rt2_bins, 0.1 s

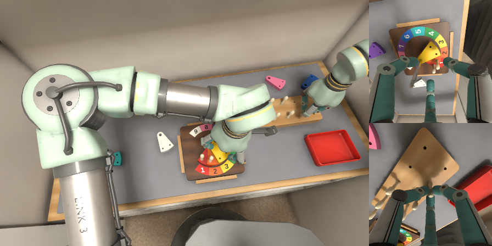R 573 -257 82, 0 0 -100, -92 -38 0, 7, tips 0 -12 146, 11 6 146, -9 5 146. L 413 49 157, 5 3 -100, -84 -54 -6, 55, tips 0 36 146, 31 -18 146, -31 -18 146. Base. Camera 232 127 683, 43 6 -90, 3 -100 -5

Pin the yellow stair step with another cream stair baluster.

0 128 128 138 128 128 128 255 128 128 128 127 127 127 128 128 128 135 139 136 127 128 128 156 128 128 128 128 128 128 128 128 128 128 128 128
